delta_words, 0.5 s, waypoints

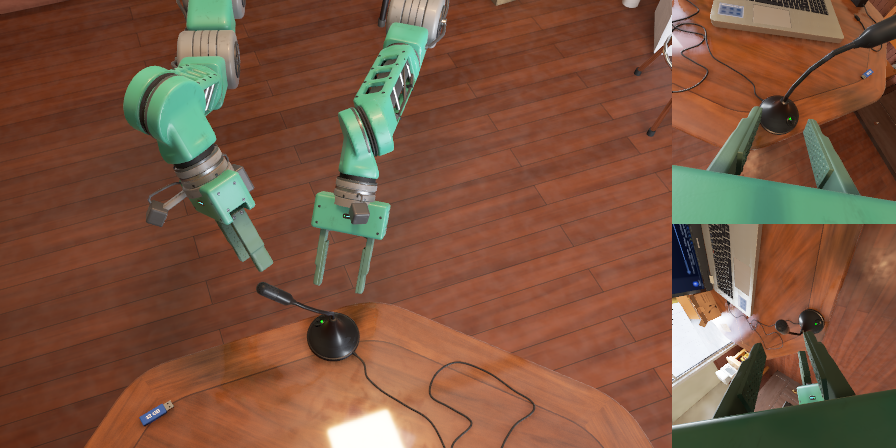R -111 811 510, 41 81 -42, -51 58 63, 50. L 3 943 547, -17 68 -72, -97 0 23, 55. Camera 1039, 0 82 58, 100 0 0

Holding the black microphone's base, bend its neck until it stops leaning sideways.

R right 28 down 50 near 27 tipaway 0 close 10 L left 9 down 41 near 44 ccw 1 close 40
